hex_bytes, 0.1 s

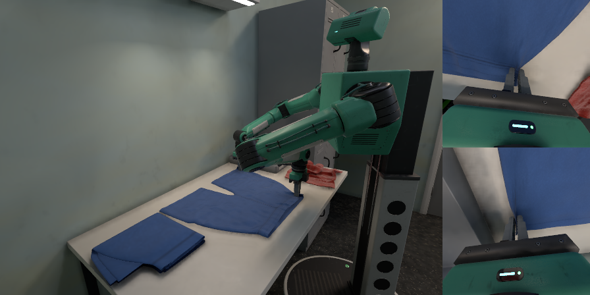R 101 557 1378, -1 100 0, -62 0 -79, 7. L 346 557 1029, 0 100 1, 62 0 79, 9. Base. Camera 572, -1 29 96, 100 4 0

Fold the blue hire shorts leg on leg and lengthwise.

800800800800800800F087FE7FB7F57F67F780CF66800800800
